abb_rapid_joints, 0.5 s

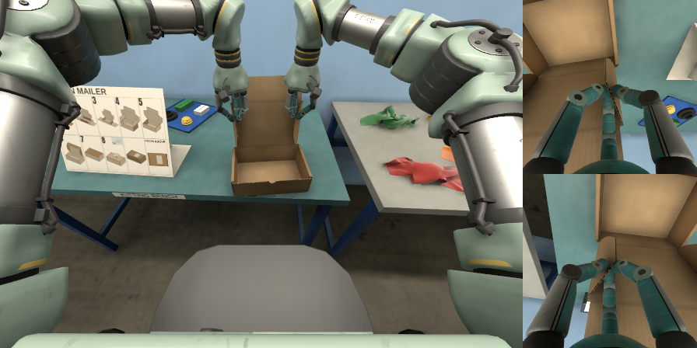R joints 110 16 -97 63 -114 115 117, 616 -107 214, 10 1 -99, 32 95 4, 0, tips 0 -11 147, 5 2 145, -5 2 145. L joints 121 11 -117 66 -90 98 133, 602 81 214, 11 1 -99, -44 90 -4, 0, tips 0 11 147, 7 0 145, -2 -3 145. Torso joints 256. Base. Head 0 47. Camera 106 0 490, 68 0 -74, 0 -100 0
T_ROB_R: MoveAbsJ [110.5,16.1,-96.6,62.9,-114.4,114.8,117.0], vmax, fine, tool0;
T_ROB_R: g_MoveTo 0.0;
T_ROB_R: Set_thumb [0.0,-11.2,146.9];
T_ROB_R: Set_index [4.8,2.3,145.0];
T_ROB_R: Set_middle [-4.7,1.8,145.4];
T_ROB_L: MoveAbsJ [120.7,11.2,-117.1,65.9,-89.7,98.3,132.9], vmax, fine, tool0;
T_ROB_L: g_MoveTo 0.0;
T_ROB_L: Set_thumb [0.0,11.5,146.5];
T_ROB_L: Set_index [6.7,0.0,145.4];
T_ROB_L: Set_middle [-1.9,-3.5,144.6];
Set_torso [255.7];
Set_base [0.0,0.0,0.0];
Set_head [0.1,47.1];

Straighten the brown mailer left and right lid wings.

T_ROB_R: MoveAbsJ [112.1,16.9,-100.7,60.4,-110.2,117.3,89.7], vmax, fine, tool0;
T_ROB_R: g_MoveTo 9.5;
T_ROB_R: Set_thumb [0.0,-18.2,146.7];
T_ROB_R: Set_index [11.7,5.9,145.2];
T_ROB_R: Set_middle [-11.7,6.2,145.6];
T_ROB_L: MoveAbsJ [120.7,12.4,-117.7,64.7,-87.8,102.5,107.6], vmax, fine, tool0;
T_ROB_L: g_MoveTo 9.6;
T_ROB_L: Set_thumb [0.0,18.6,146.4];
T_ROB_L: Set_index [13.5,-4.6,145.8];
T_ROB_L: Set_middle [-9.9,-8.0,145.2];
Set_base [-0.1,-0.1,0.0];
